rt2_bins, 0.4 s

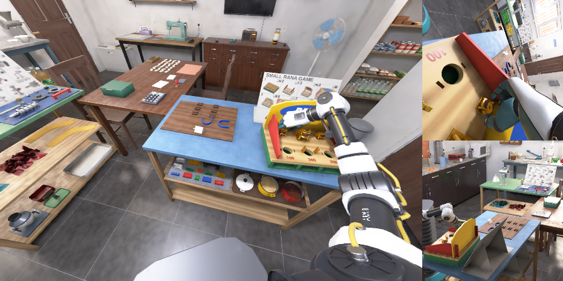R 518 -561 904, 38 -20 -90, 38 93 -5, 24, tips 15 20 124, 15 74 125, 6 43 74, -10 41 65, -22 39 58. Base. Head -17 41. Camera 117 -31 1375, 66 -22 -72, -30 -95 2

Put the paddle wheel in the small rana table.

0 128 128 144 128 128 128 190 128 128 128 128 128 128 128 128 128 128 128 128 128 128 128 128 128 128 128 128
